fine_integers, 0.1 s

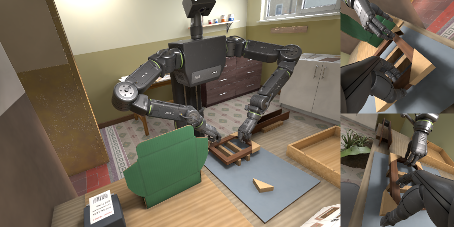R 295 -131 904, -21 3 -98, 50 86 -8, 75, tips 13 -4 105, 20 83 105, 6 83 106, -8 33 56, -18 32 50. L 376 36 878, 9 7 -99, 2 100 7, 19, tips 13 -23 104, 20 -55 105, 5 -55 105, -9 -36 47, -18 -35 43. Base. Camera 909 -593 1442, -83 36 -43, 46 88 -13
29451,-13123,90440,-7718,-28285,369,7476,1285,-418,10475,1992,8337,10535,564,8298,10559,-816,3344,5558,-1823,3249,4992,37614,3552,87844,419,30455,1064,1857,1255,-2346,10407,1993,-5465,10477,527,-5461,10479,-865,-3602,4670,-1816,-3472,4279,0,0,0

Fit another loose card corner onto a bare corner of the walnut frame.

29774,-13040,90498,-10522,-27153,-341,7478,1285,-408,10477,2000,8376,10506,567,8293,10563,-816,3345,5570,-1809,3250,4998,37623,3567,87854,420,30453,1072,374,1512,-4794,9486,1796,-4303,10096,488,-4285,9987,-894,-3544,4703,-1762,-3393,4338,-1,-4,3
